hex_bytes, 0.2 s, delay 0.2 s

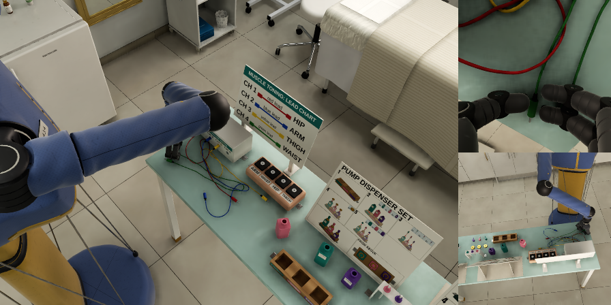R -233 1501 1125, -5 100 -5, -23 -6 -97, 12, tips 0 -18 157, 15 17 159, -15 17 159. Base. Camera 2337, 0 80 60, 100 0 0

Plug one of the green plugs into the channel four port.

7E4806824800800800F628007E581D80080A810800810815800800800
